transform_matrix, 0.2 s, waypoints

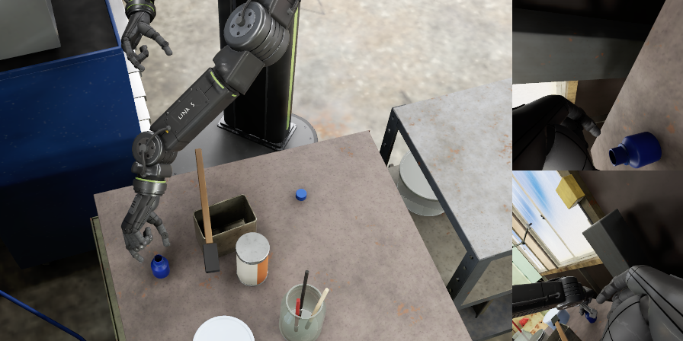R 378 -2 338, 36 90 -24, 93 -37 0, 38, tips 13 5 105, 13 74 105, 5 37 62, -9 33 55, -18 33 50. L 693 167 173, 29 62 -73, -89 46 3, 30, tips 13 -10 105, 13 -69 106, 5 -37 62, -8 -34 55, -18 -33 49. Camera 1146 614 1349, -50 -25 -83, -45 89 1
right matrix: 0.088 0.928 0.361 0.378 0.219 -0.372 0.902 -0.002 0.972 0.000 -0.236 0.338; gripper: 0.038; thumb: 0.013 0.005 0.105; index: 0.013 0.074 0.105; middle: 0.005 0.037 0.062; ring: -0.009 0.033 0.055; little: -0.018 0.033 0.050
left matrix: -0.350 -0.890 0.293 0.693 -0.638 0.455 0.622 0.167 -0.686 0.031 -0.727 0.173; gripper: 0.030; thumb: 0.013 -0.010 0.105; index: 0.013 -0.069 0.106; middle: 0.005 -0.037 0.062; ring: -0.008 -0.034 0.055; little: -0.018 -0.033 0.049

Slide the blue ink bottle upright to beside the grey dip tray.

right matrix: 0.088 0.928 0.361 0.378 0.220 -0.372 0.902 -0.002 0.971 0.000 -0.237 0.338; thumb: 0.013 0.005 0.104; index: 0.013 0.075 0.105; ring: -0.009 0.034 0.055
left matrix: -0.352 -0.890 0.290 0.679 -0.638 0.455 0.621 0.140 -0.685 0.033 -0.728 0.218; little: -0.018 -0.033 0.050
